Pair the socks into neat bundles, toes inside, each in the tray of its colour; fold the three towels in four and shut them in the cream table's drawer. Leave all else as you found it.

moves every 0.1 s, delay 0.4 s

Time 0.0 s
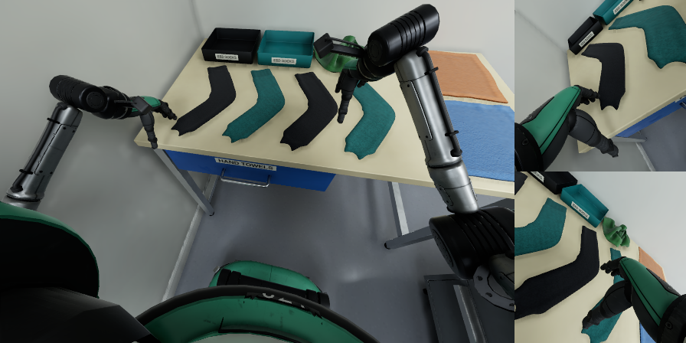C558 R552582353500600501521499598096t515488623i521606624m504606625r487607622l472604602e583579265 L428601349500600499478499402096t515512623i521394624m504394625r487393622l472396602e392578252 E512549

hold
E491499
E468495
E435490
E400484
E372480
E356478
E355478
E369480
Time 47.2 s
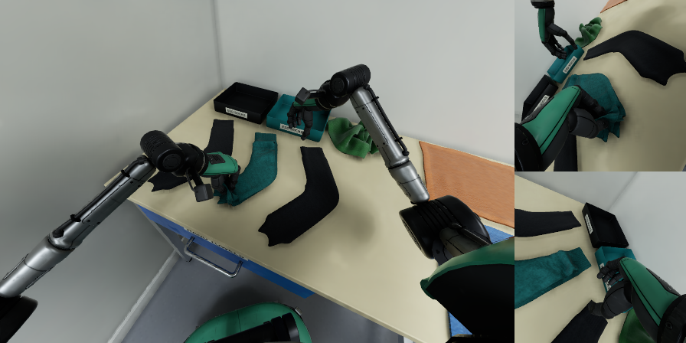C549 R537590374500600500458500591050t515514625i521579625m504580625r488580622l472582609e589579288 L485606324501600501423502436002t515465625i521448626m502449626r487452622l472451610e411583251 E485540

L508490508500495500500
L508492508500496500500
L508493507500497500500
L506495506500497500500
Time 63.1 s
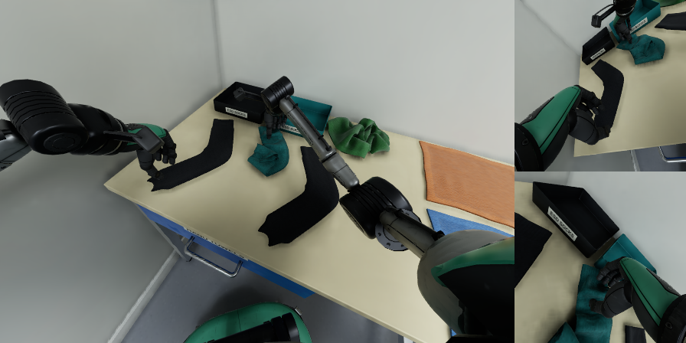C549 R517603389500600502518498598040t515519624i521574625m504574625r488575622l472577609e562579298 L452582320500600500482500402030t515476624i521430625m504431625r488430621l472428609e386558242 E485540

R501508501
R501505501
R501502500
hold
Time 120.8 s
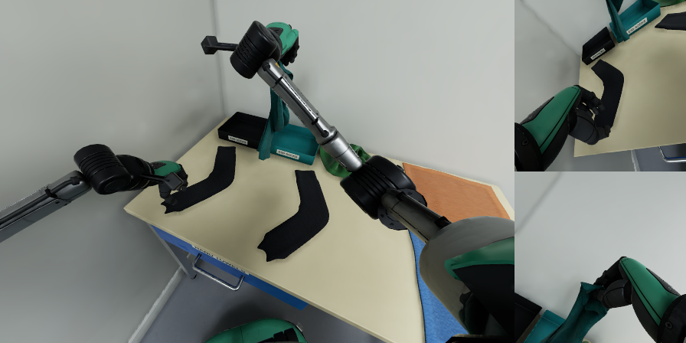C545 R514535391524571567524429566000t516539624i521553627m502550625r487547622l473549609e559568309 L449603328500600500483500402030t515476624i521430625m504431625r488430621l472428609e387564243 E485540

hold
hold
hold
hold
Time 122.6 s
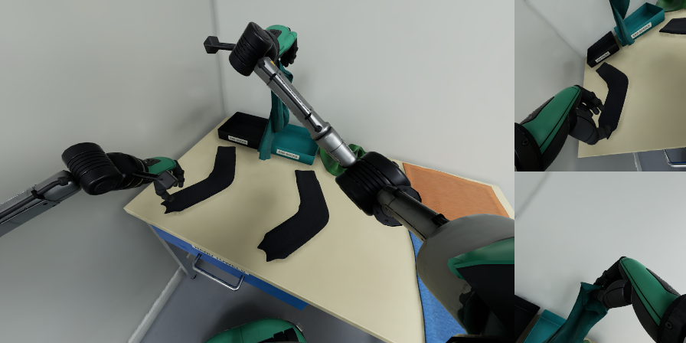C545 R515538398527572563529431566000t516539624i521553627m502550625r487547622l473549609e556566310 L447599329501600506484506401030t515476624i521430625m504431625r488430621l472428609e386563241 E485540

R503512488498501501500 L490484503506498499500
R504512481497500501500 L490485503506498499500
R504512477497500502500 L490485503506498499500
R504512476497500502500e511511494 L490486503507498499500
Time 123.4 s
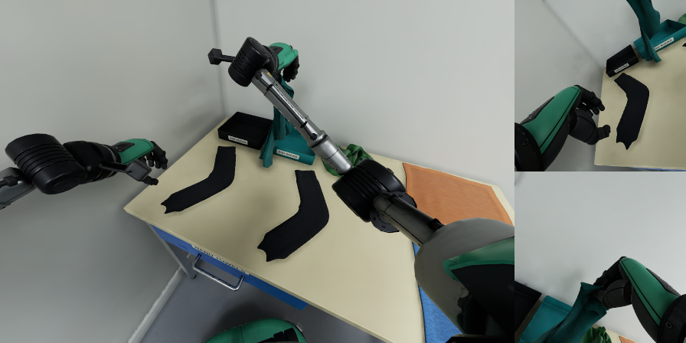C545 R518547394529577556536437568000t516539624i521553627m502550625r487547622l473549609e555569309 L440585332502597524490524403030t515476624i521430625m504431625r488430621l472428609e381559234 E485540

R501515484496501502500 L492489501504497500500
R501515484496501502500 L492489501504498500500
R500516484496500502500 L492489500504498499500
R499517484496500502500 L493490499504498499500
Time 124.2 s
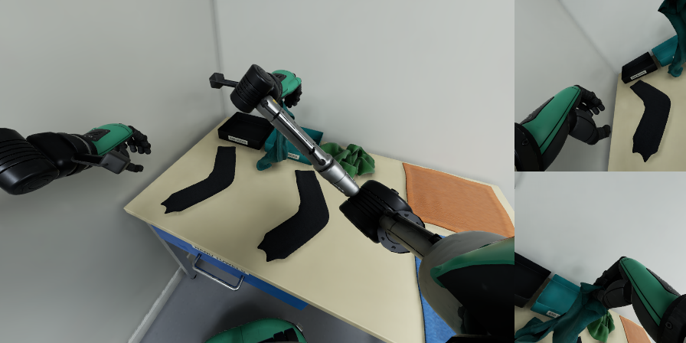C545 R519560379526583549539445574000t516539624i521553627m502550625r487547622l473549609e560578303 L433576334501593537496537407030t515476624i521430625m504431625r488430621l472428609e379556229 E485540

R499508494498500501500 L497497499501499500500
hold
hold
hold
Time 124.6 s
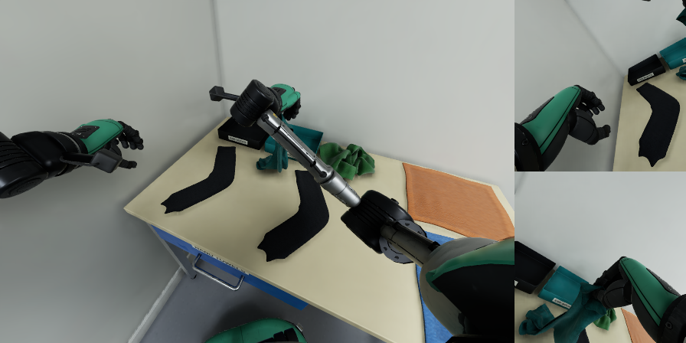C545 R518566374524586545540449576000t516539624i521553626m502550625r487547622l473549609e561582300 L430573334500591541500541409030t515476624i521430625m504431625r488430621l472428609e378554226 E485540

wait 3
R501502497499499501500
R503504495499498501500e508501497
R506508491498497501500
R507509489497495501500
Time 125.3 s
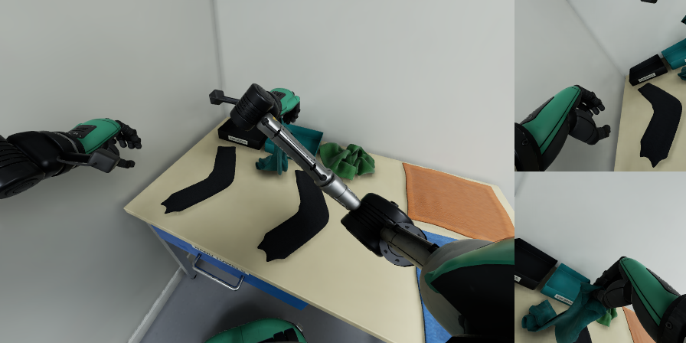C545 R518568373524586544540450576000t516539624i521553626m502550625r487547622l473549609e562583299 L430573334500591542500542409030t515476624i521430625m504431625r488430621l472428609e378554225 E485540

R507513487496493501500
R507514486496493501500
R506515485496493501500
R504514486496493502500
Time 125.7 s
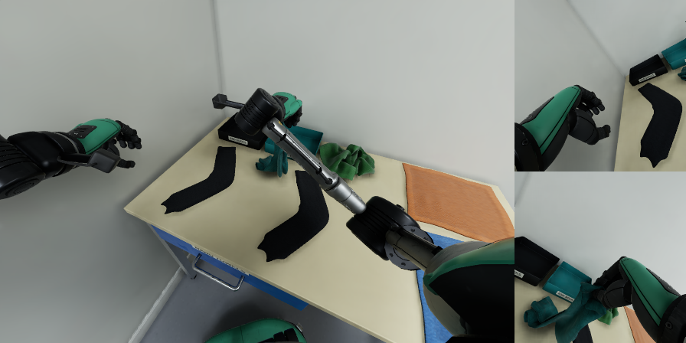C545 R519570371521587544539452579000t516539624i521553626m502550625r487547622l473549609e564584298 L430573334500591542500542409030t515476624i521430625m504431625r488430621l472428609e378554225 E485540

R502514487496492502500
R501514487496492501500
R499515488496493501500
R498514489496494502500
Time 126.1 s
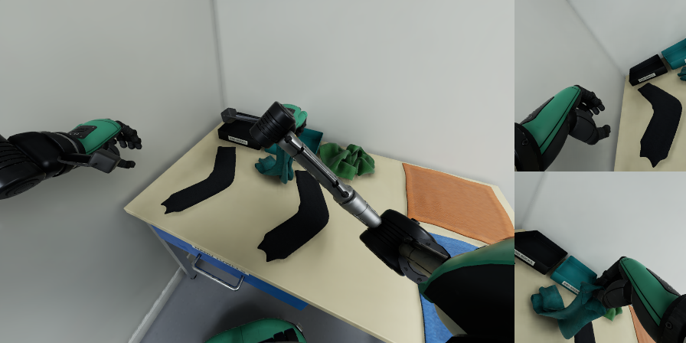C545 R522576365516590541531456584000t516539624i521553626m502550625r487547622l473549609e571588292 L430573334500591542500542409030t515476624i521430625m504431625r488430621l472428609e378554226 E485540

R495514489496497502500
R494514489496499501500
R492514490497501500500
R490514491497501500500e496503498
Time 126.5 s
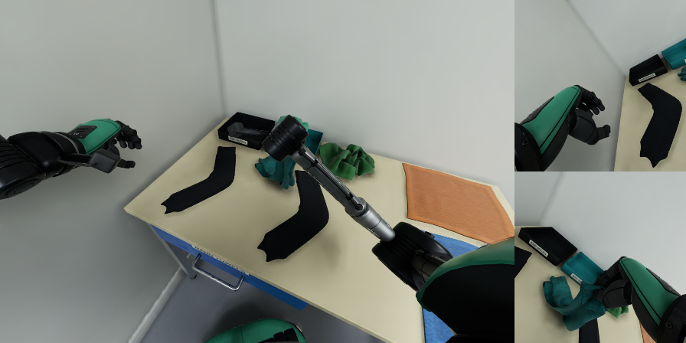C545 R521582360510592537523461589000t516539624i521553626m502550625r487547622l473549609e576591287 L430573334500591542500542409030t515476624i521430625m504431625r488430621l472428609e378554226 E485540

R489514491497501501500e494503499
R488514492497501501500
R486514493496501501500
R484513493496501501500
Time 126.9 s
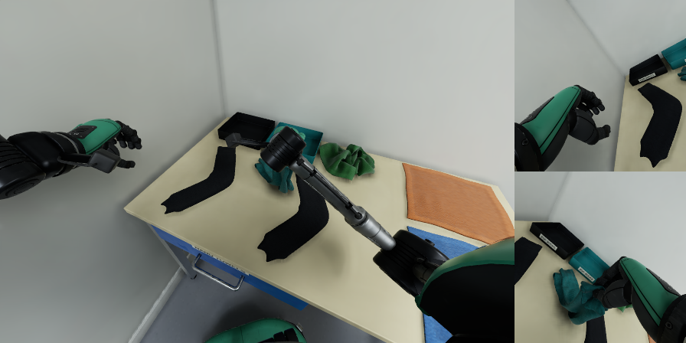C545 R519587356508594533522466591000t516539624i521553626m502550625r487547622l473549609e576593284 L430573334500591542500542409030t515476624i521430625m504431625r488430621l472428609e378554226 E485540

R485511494497501501500
R486510495
R489508497498500500500
R491505498
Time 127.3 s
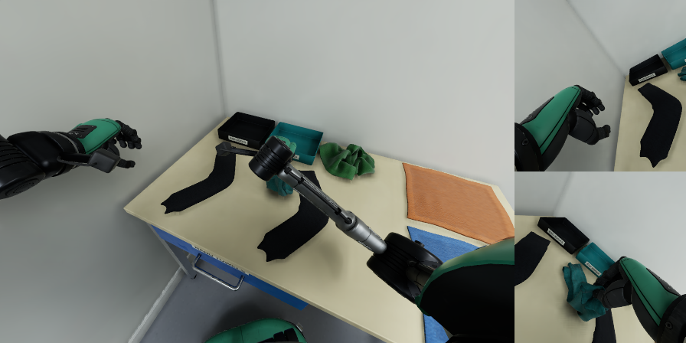C545 R514593353507596528524471593000t516539624i521553626m502550625r487547622l473549609e573594283 L430573334500591542500542409030t515476624i521430625m504431625r488430621l472428609e378554226 E485540

R495502499
hold
hold
hold
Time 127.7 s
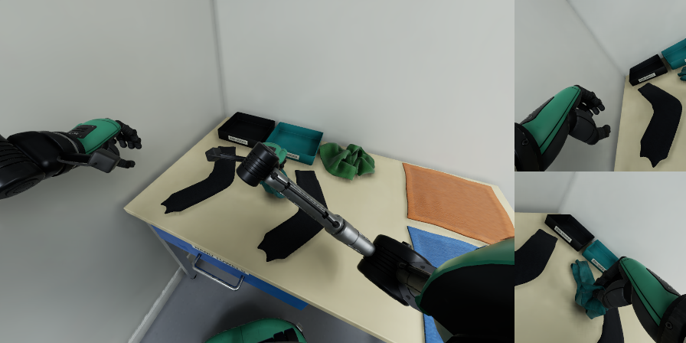C545 R508597351507596525525474593000t516539624i521553626m502550625r487547622l473549609e569596283 L430573334500591542500542409030t515476624i521430625m504431625r488430621l472428609e378554226 E485540

R499502498500501501500
R497504496499502501500
R494507494499503501500
R492508493498503500500
R490511491498504500500
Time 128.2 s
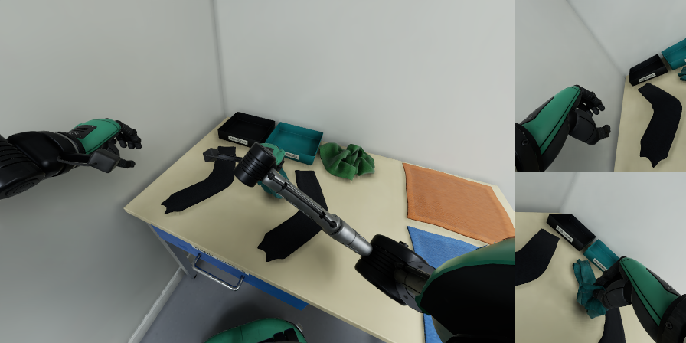C545 R508597351507597525525474593000t516539624i521553626m502550625r487547622l473549609e568596283 L430573334500591542500542409030t515476624i521430625m504431625r488430621l472428609e378554226 E485540

R489512489498505501500
R489513488498505501500
R489513488497505501500
R489513489497505501500
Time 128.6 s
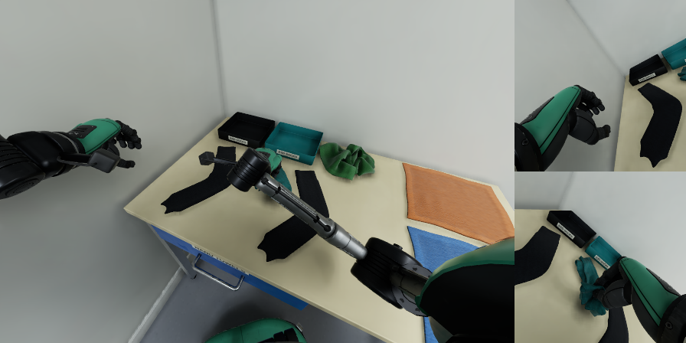C545 R505600348507597523529476593000t516539624i521553626m502550625r487547622l473549609e565597282 L430573334500591542500542409030t515476624i521430625m504431625r488430621l472428609e378554226 E485540

R490514489497505501500
R490514489498505501500
R491514488498505500500e491502496
R491513488498504501500
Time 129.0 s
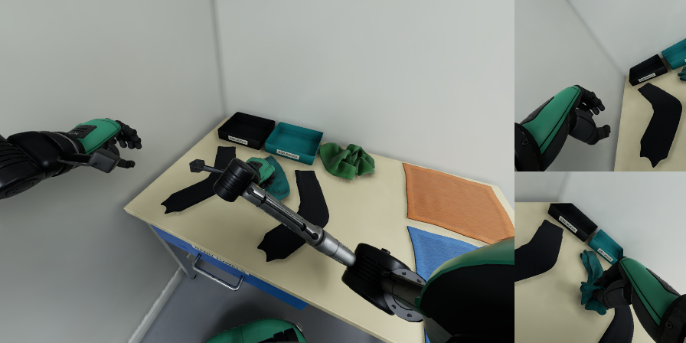C545 R501606343507598519536479591000t516539624i521553626m502550625r487547622l473549609e560599280 L430573334500591542500542409030t515476624i521430625m504431625r488430621l472428609e378554226 E485540

R491514488497503501500
R491514488497503502500
R490514489497504501500
R491514489497504501500
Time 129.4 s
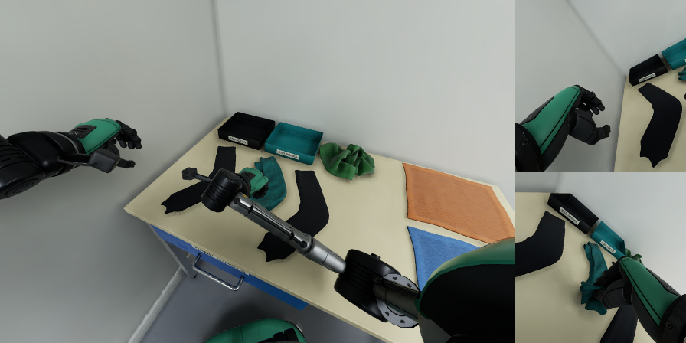C545 R497612339508598516542482589000t516539624i521553626m502550625r487547622l473549609e556600277 L430573334500591542500542409030t515476624i521430625m504431625r488430621l472428609e378554226 E485540

R491514488497504501500
R493513489498503502500
R494511490498503502500
R496509493
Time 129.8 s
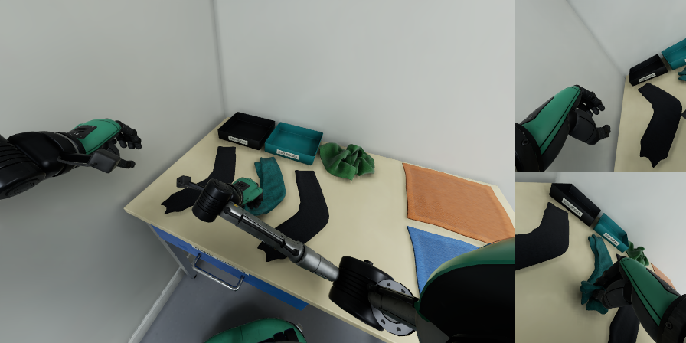C545 R493617334506599512547487587000t516539624i521553626m502550625r487547622l473549609e553602274 L430573334500591542500542409030t515476624i521430625m504431625r488430621l472428609e378554226 E485540

R497506495499501500500
hold
R499500499
hold
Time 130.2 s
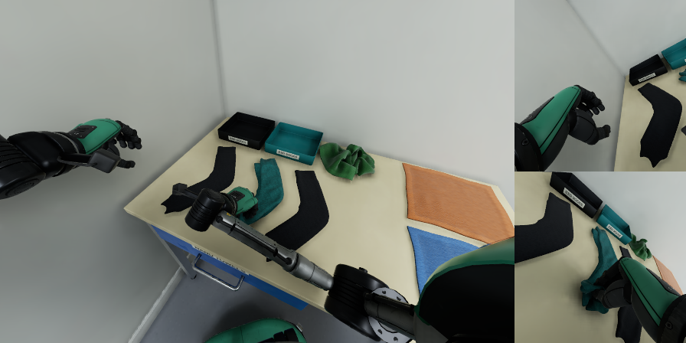C545 R490623330505600508551491586000t516539624i521553626m502550625r487547622l473549609e550603271 L430573334500591542500542409030t515476624i521430625m504431625r488430621l472428609e378554226 E485540

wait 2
R500501500t504535481i498477489m503492495r500503501l499502500
R501502501t501514494i499495497m502505499r499512501l498511501
R501503501t499487500i500516499m500520501r499521501l498523501
R501502501t499476501i500522499m501522501r499523500l500525500
R501502501t499472501i500522498m502519500r501515499
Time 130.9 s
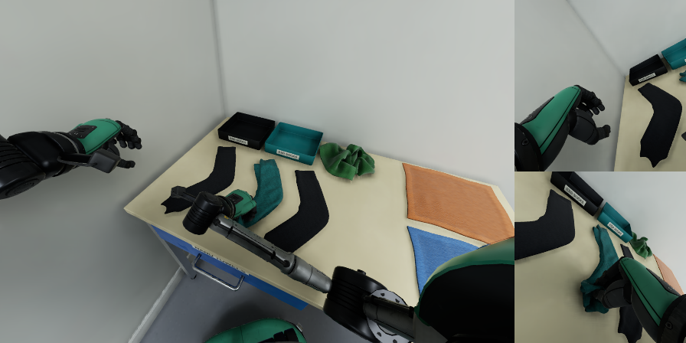C545 R489624329505600508551491586000t516539624i521553626m502550625r487547622l473549609e549603270 L430573334500591542500542409030t515476624i521430625m504431625r488430621l472428609e378554226 E485540

R501502501t500484500i500513499m502512499r501510499l501510499
R501502501t500495500i500504500m501505500r501507499l501505499
R500502501t500501500
R500502501
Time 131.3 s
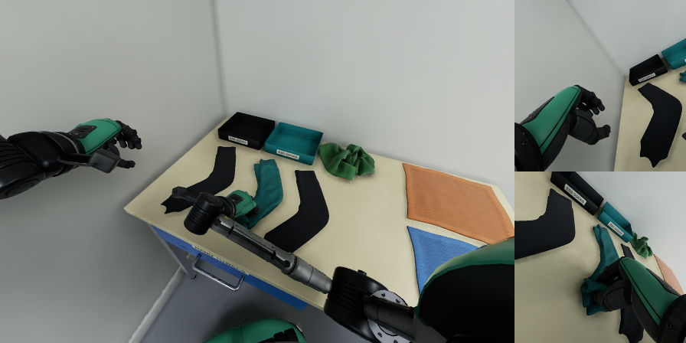C545 R489625329505600508551491586019t515531624i521565626m503566625r486565623l471569611e549603270 L430573334500591542500542409030t515476624i521430625m504431625r488430621l472428609e378554226 E485540

R500502501
R501502501
R501502501
hold
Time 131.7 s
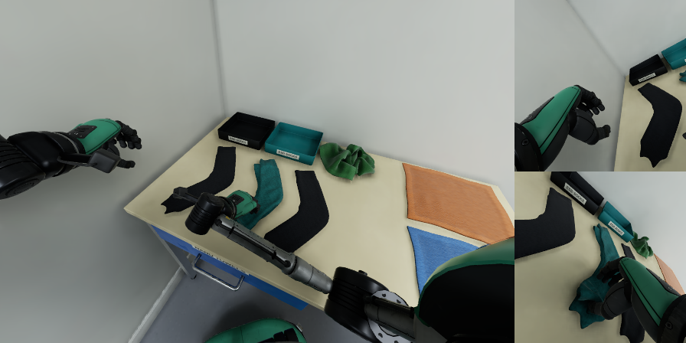C545 R490626330505600508551491586047t515516624i521577625m505577625r487577621l472579609e550603270 L430573334500591542500542409030t515476624i521430625m504431625r488430621l472428609e378554226 E485540

hold
hold
R501495500500499500500 Lt500505500i500495500m500495500r500495500l500495500
R502488501500497500500
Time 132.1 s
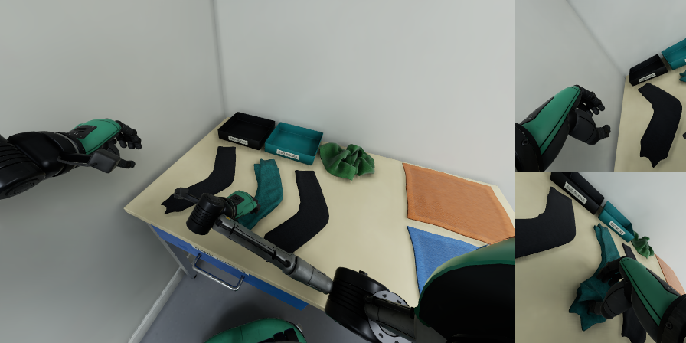C545 R490627330505600508551491586045t515517624i521577625m505577625r487578621l473579609e550603270 L430573334500591542500542409030t515476624i521430625m504431625r488430621l472428609e378554226 E485540

R503480503500495500500
R505475504500493500500e507496511
R508473506499492501500e511496512 L501500500500502500500
R513475507498490501500 L501501500498504500500
R519478510498490501500 L503503500497505501500
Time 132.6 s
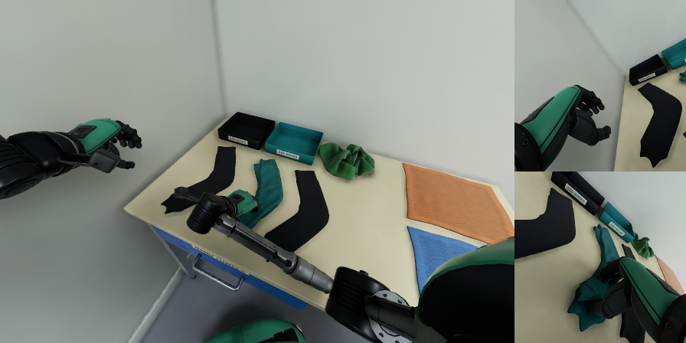C545 R490625330505600508550491586045t515517624i521577625m505577625r487578621l473579609e550603270 L430573334500591542500542409037t515479624i521427625m504427625r488427621l472425609e378554226 E485540

R524479512498489500500 L504506500496506501500
R530481513497489500500 L507509500496507501500
R533483515497489501500 L508511500496507500500
R536486516497490501500 L510513499495507500500
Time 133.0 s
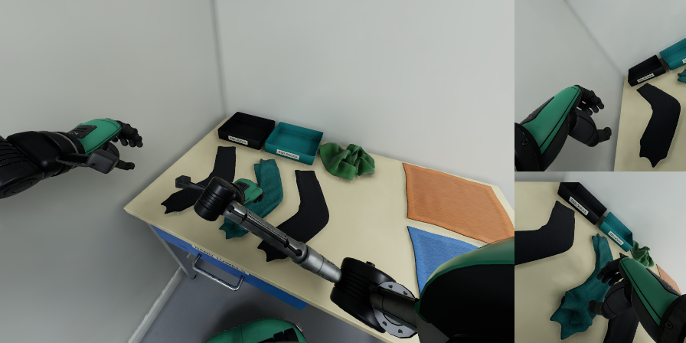C545 R493615332503600507540492591045t515517624i521577625m505577625r487578621l473579609e554602274 L430573334501591541498541409040t515481624i521426625m504426625r488425621l472423609e378554225 E485540

R537487517497490501500 L511514499495507501500
R536490516497489501500e533491501 L512514500496507501500
R534492517498489501500 L513513500496508501500
R533494517499489500500 L513513500495510502500
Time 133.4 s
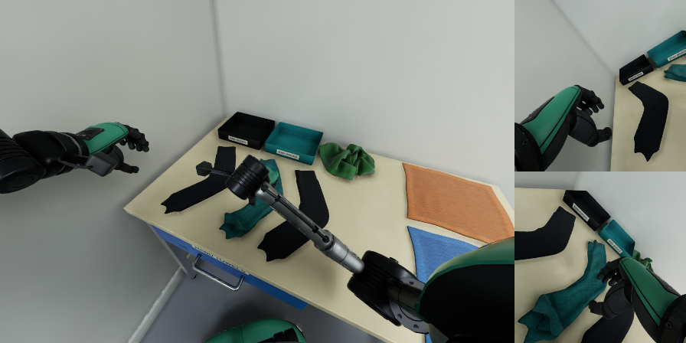C545 R504607337502600504525496597045t515517624i521577625m505577625r487578621l473579609e564600276 L432576334504593536489536407040t515481624i521426625m504426625r488425621l472423609e378554226 E485540

R531495517499488500500 L515513501494512503500
R530496517500488500500 L518514501494513503500
R530496517500488500500 L520515502494513503500
R531497517500488500500 L523516502494513503500e508504521
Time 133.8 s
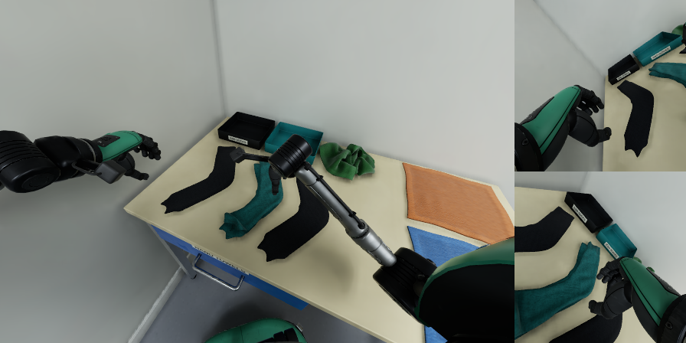C545 R518603344500600500510500599045t515517624i521577625m505577625r488578621l473579609e577597276 L437582333506595530480530407040t515481624i521426625m504426625r488425621l472423609e379556229 E485540

R531497518500488500500 L526516503493513503500
R530498518500488501500 L528517503493513503500
R529498518500489501500 L529517504494512503500
R527499517500490500500 L527517503495511503500
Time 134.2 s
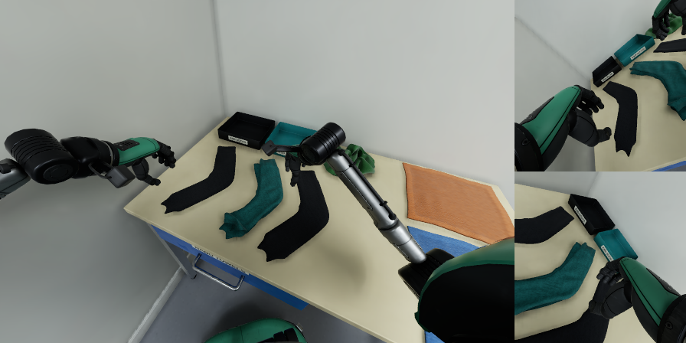C545 R531601351500600500494500600045t515517624i521577625m505577625r488578621l473579609e587593275 L444588333507598521463521410040t515481624i521426625m504426625r488425621l472423609e381558235 E485540

R524499515501491500500 L525515503495510503500
R518499512501493500500 L519511502496508502500
R513499508500495500500 L514507502498506501500
R506499504500497500500 L507504500
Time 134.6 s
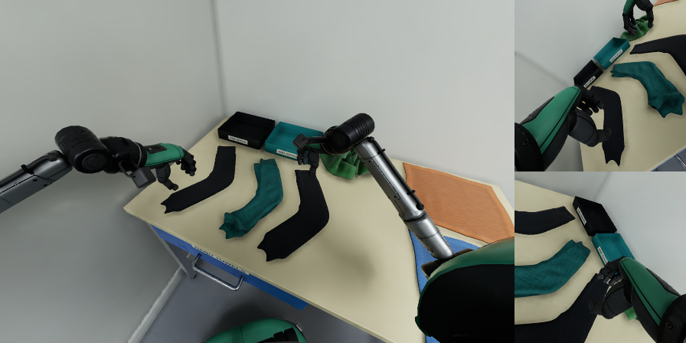C545 R543600358500600500477500597045t515517624i521577625m505577625r488578621l473579609e595589274 L455594334505599510446512417040t515481624i521426625m504426625r488425621l472423609e386560245 E485540

R502499501
hold
hold
hold
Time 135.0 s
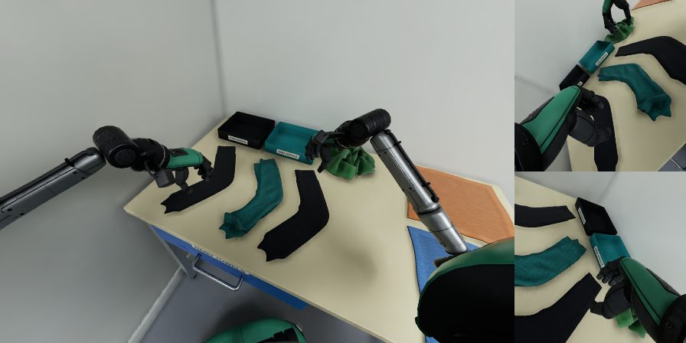C545 R550600363500600500467500594045t515517624i521577625m505577625r488578621l473579609e598586274 L462599335503600504436505423040t515481624i521426625m504426625r488425621l472423609e391563252 E485540

L506500500
R500500500 L512501500
L520502499499501501500
L525503499
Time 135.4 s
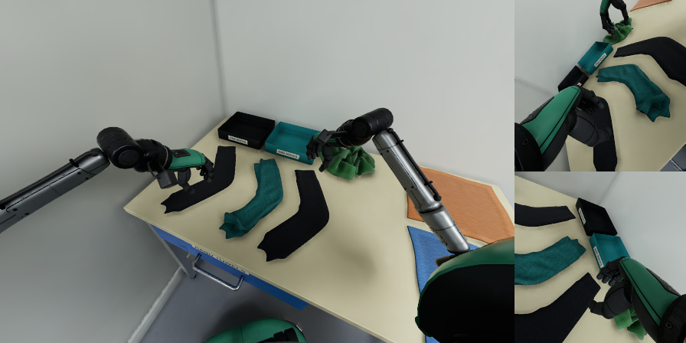C545 R551599364500600500466500594045t515517624i521577625m505577625r488578621l473579609e598586274 L463600335503600504436506424040t515481624i521426625m504426625r488425621l472423609e391563252 E485540

L530506498
L532509498500501500500
L533512498499502500500
L531513499499502501500
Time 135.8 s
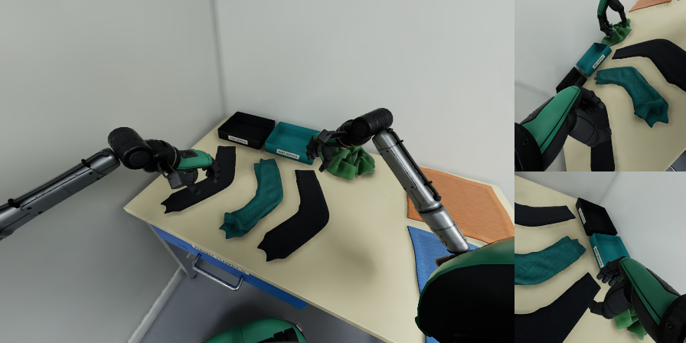C545 R551600364500600500466500594045t515517624i521577625m505577625r488578621l473579609e598586274 L469600335503600504435505424040t515481624i521426625m504426625r488425621l472423609e393564255 E485540

L529515500
L527516500500502501500
L525517500e517505509
L524518500500502500500
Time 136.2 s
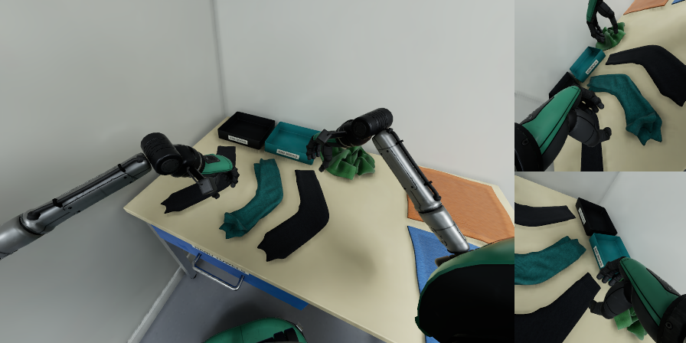C545 R551600364500600500466500594045t515517624i521577625m505577625r488578621l473579609e598586274 L481605334502600502434503425040t515481624i521426625m504426625r488425621l472423609e400567260 E485540

L522520500500501500500
L519523500
L516522501
L513522501
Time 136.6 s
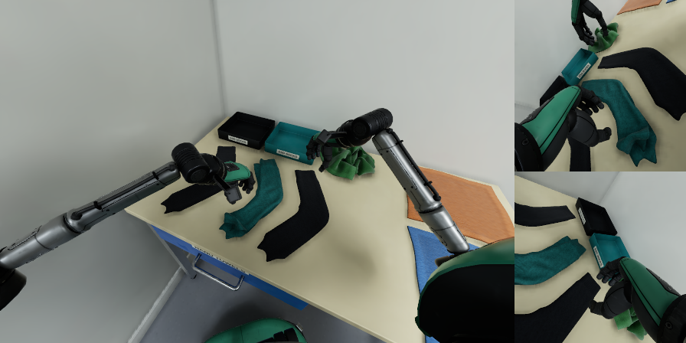C545 R551600364500600500466500594045t515517624i521577625m505577625r488578621l473579609e598586274 L492612335501600502432502426040t515481624i521426625m504426625r488425621l472423609e407570265 E485540

L509518500
L506513500
L502506500
hold
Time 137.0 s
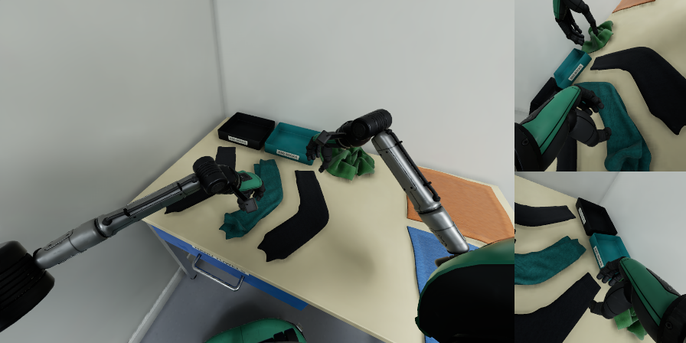C545 R551600364500600500466500594045t515517624i521577625m505577625r488578621l473579609e598586274 L499621335501600501432502427040t515481624i521426625m504426625r488425621l472423609e414574267 E485540

hold
L500500500
hold
L500502500
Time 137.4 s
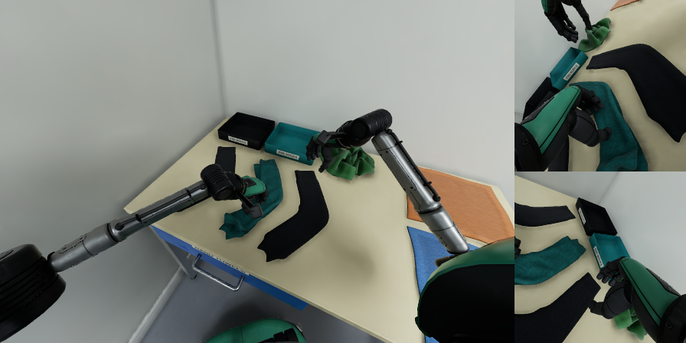C545 R551600364500600500466500594045t515517624i521577625m505577625r488578621l473579609e598586274 L501625335501600501432502427040t515481624i521426625m504426625r488425621l472423609e417576267 E485540

L500506500
L500510500
L500512499
L500509499
L500505500
hold
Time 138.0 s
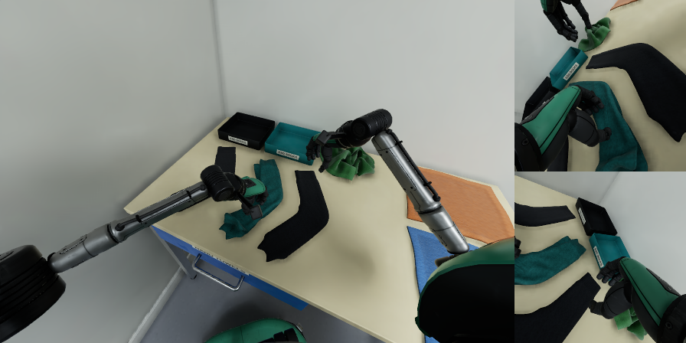C545 R551600364500600500466500594045t515517624i521577625m505577625r488578621l473579609e598586274 L501626335501600502432502427040t515481624i521426625m504426625r488425621l472423609e417577267 E485540

hold
hold
L500501500
L500502500
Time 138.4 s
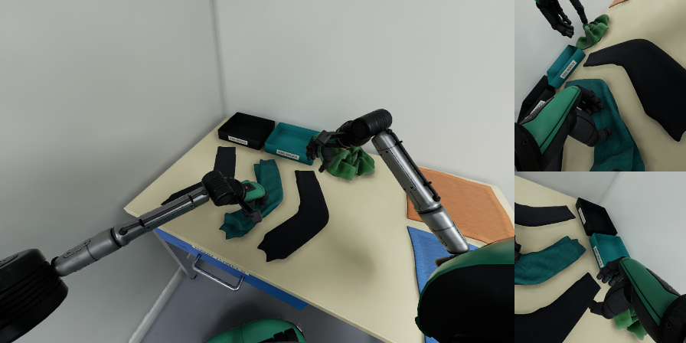C545 R551600364500600500466500594045t515517624i521577625m505577625r488578621l473579609e598586274 L501630335501600502432502427040t515481624i521426625m504426625r488425621l472423609e417578266 E485540

Li501500500
Lt500500501
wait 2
Lt500495500i500505500m500505500r500505500l500505500
R500500500 Lt500494500
Lt500494499i499505500m500505500l500505500
Lt500494500i499505500m500505500r500505500l500505500
Lt500494500i500505500m500505500l500505500
Li500505500m500505500r500505500l500505500
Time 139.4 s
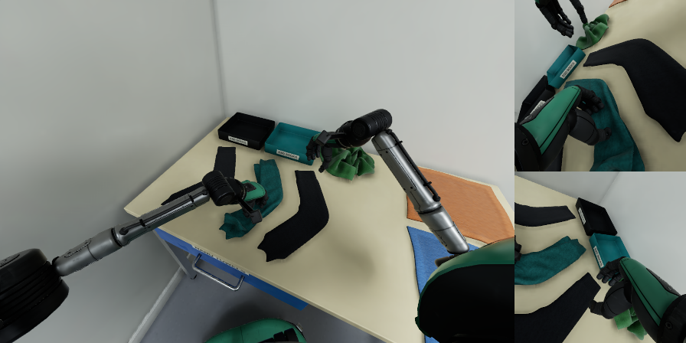C545 R551600364500600500466500594045t515517624i521577625m505577625r488578621l473579609e598586274 L501630335501600502432502427039t515480625i522426625m504427625r488426621l472424609e418578266 E485540

Lt500494500i500506500m500505500r500505500l500505500
Lt501494500i500505500m500505500r500505500l500505500
Lt501494500i500506500m500505500r500505500l500505500
Lt501493500i500506500m500505500r500505500l500505500
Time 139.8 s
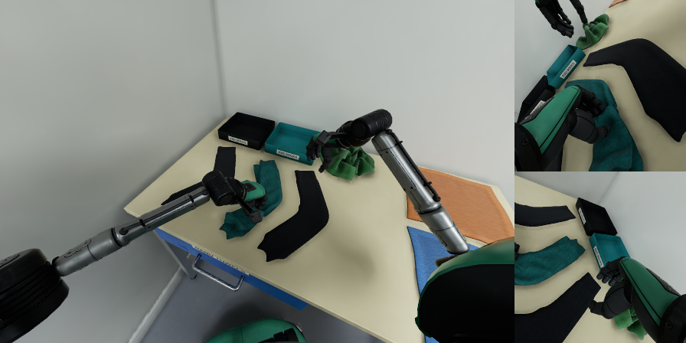C545 R551600364500600500466500594045t515517624i521577625m505577625r488578621l473579609e598586274 L501630335501600502432502427026t515474625i521433626m504433625r488433621l472431609e418578266 E485540

Lt500493500i500506500m500505500r500505500l500505500
Lt500493500i500507500m500505500r500505500l500505500
Lt500492499i500507499m500506499r500505500l500505500
Lt501491499i500508499m500506500r500505500l500505500
